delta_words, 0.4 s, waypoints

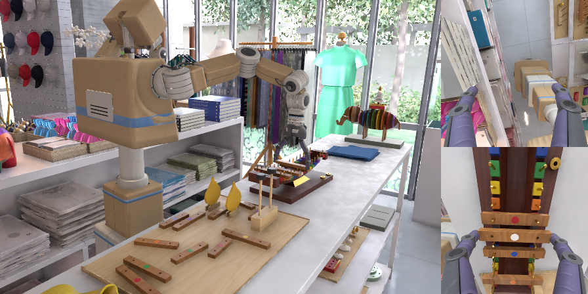R 272 398 1307, -6 100 -7, 76 0 -65, 120, tips 0 -68 146, 0 68 147. L -301 243 1796, 0 100 0, 72 0 -69, 126, tips 0 75 146, 0 -74 147. Base. Camera 498, 0 25 97, 100 -1 0

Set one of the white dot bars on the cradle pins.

R down 11 close 15t500517503i500473504 L right 0 B500500500
